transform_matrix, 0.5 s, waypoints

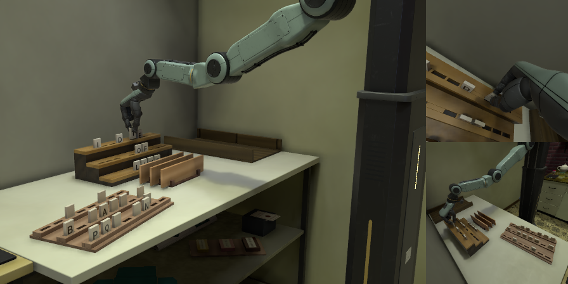R 891 -69 152, -3 -2 -100, 100 -2 -3, 0, tips 20 44 149, 22 67 151, 8 53 78, -13 51 69. Base. Camera -456 1198 477, 59 -78 -20, -80 -60 1
matrix: 0.023 0.999 -0.029 0.891 0.999 -0.024 -0.022 -0.069 -0.023 -0.028 -0.999 0.152; gripper: 0.000; thumb: 0.020 0.044 0.149; index: 0.022 0.067 0.151; middle: 0.008 0.053 0.078; ring: -0.013 0.051 0.069
base: 0.000 0.000 0.000

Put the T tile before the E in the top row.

matrix: 0.023 0.999 -0.028 0.890 0.999 -0.024 -0.022 -0.069 -0.023 -0.027 -0.999 0.144; thumb: 0.021 0.048 0.148; index: 0.023 0.062 0.149
